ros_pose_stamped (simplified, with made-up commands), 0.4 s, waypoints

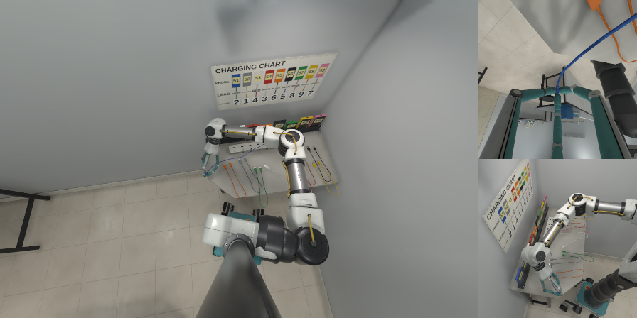R 277 251 121, -69 15 -71, -52 -78 35, 6, tips 0 -9 199, 8 5 200, -8 5 200. Base. Camera 36 10 1099, 35 7 -93, 20 -98 0
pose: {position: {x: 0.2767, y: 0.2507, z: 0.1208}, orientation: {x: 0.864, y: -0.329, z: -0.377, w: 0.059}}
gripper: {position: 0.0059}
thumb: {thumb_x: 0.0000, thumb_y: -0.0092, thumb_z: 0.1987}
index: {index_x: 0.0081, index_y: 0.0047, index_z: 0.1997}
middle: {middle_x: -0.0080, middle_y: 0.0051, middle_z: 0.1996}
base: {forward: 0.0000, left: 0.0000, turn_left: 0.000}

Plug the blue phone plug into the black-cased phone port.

pose: {position: {x: 0.2709, y: 0.1915, z: 0.1273}, orientation: {x: 0.787, y: -0.486, z: -0.334, w: 0.180}}
gripper: {position: 0.0000}
thumb: {thumb_x: 0.0000, thumb_y: -0.0051, thumb_z: 0.1982}
index: {index_x: 0.0027, index_y: 0.0000, index_z: 0.1975}
middle: {middle_x: -0.0029, middle_y: 0.0021, middle_z: 0.1966}
base: {forward: 0.0000, left: 0.0001, turn_left: 0.000}
